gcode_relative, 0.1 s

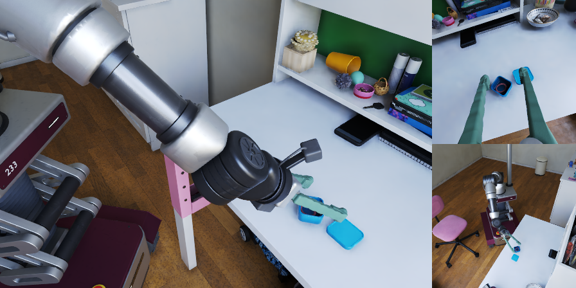R 796 -44 65, 60 46 -65, 61 -79 0, 71. Camera 675 -447 521, -14 74 -65, 99 17 -1

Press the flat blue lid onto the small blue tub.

G91 G1 X11.9 Y-8.7 Z-6.4 A0.2 B0.0 C1.9 S76.4
